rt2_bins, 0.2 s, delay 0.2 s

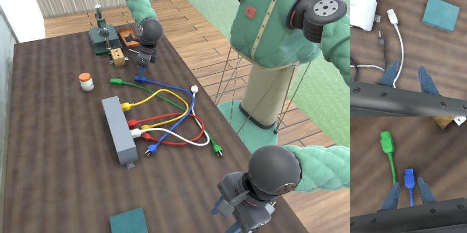R 687 -109 52, 19 -18 -96, -67 -74 0, 40. L 830 579 127, 33 -7 -94, -19 -98 0, 46. Camera 1037 682 712, -37 -56 -74, -84 54 1

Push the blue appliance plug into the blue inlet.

0 128 127 116 128 128 123 163 128 128 128 128 128 128 148
